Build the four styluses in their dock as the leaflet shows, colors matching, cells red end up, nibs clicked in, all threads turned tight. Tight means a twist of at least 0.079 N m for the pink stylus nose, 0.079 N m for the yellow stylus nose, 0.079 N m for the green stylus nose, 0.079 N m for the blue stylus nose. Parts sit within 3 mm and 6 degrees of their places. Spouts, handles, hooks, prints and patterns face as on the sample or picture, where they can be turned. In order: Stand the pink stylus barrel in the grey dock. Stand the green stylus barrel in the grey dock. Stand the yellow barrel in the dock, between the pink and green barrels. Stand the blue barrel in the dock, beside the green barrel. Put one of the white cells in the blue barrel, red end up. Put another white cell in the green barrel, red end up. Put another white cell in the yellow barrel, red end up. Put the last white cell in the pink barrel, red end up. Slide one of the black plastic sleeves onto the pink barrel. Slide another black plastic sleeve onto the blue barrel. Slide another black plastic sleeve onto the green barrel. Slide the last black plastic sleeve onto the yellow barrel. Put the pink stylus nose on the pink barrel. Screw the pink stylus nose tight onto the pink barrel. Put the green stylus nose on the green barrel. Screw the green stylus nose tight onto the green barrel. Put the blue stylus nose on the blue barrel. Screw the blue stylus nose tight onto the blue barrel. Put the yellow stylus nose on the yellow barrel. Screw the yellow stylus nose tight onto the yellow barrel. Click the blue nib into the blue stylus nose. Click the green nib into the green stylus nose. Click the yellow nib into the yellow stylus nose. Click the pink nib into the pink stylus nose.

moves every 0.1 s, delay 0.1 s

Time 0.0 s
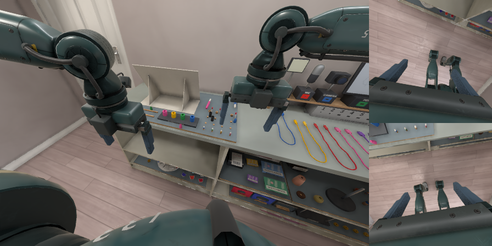C541 R542559316500600500597500477110e603505272 L463566301499600500597501477110e394492279 E514540

hold
R500497500 L500497500
R500491500e500491500 L500491500e500491500
R500482500e500482500 L500482500e500482500
R500476500e500477500 L500476500e500477500
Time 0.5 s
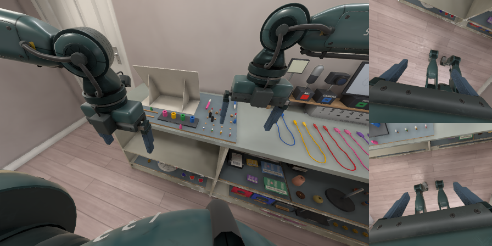C541 R542559316500600500597500477110e603506271 L463565301499600500597501477110e394493278 E514540

R500475500e500477500 L500475500e500478499
R500476500e499478500 L500476500e500478499
R500479500e500479500 L500479500e500479500
R500485500e501481501 L500485500e501480502
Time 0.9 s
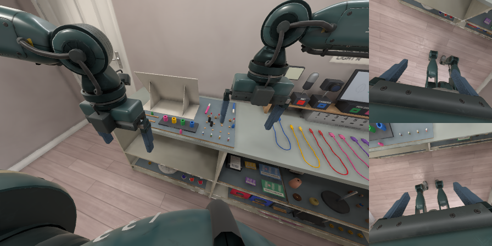C541 R542558316500600500597500477110e603506271 L463564301499600499597501477110e394493278 E514540

R500494500e501489501 L500494500e501488503
hold
hold
L500499500
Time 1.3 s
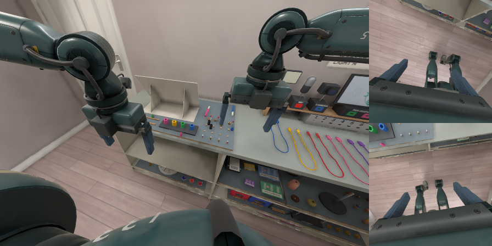C541 R542560316500600500597500477110e603505272 L463566301499600499597501477110e394492279 E514540

hold
hold
B504500506
B512499517
